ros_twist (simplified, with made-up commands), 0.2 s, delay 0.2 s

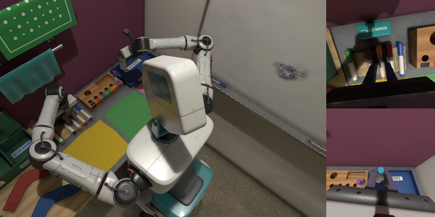R 596 -287 955, 70 -10 -71, -14 -99 0, 23. L 570 138 775, 1 0 -100, 0 -100 0, 26. Base. Camera -83 300 1799, 27 -46 -85, -78 -62 8

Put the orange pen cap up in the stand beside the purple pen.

right_twist: {linear: {x: 0.000, y: 0.000, z: 0.000}, angular: {x: 0.00, y: 0.00, z: 0.00}}
right_gripper: {position: 0.000}
left_twist: {linear: {x: 0.000, y: 0.000, z: 0.000}, angular: {x: 0.00, y: 0.00, z: 0.00}}
left_gripper: {position: 0.000}
cmd_vel: {linear: {x: 0.000, y: 0.000}, angular: {z: 0.00}}
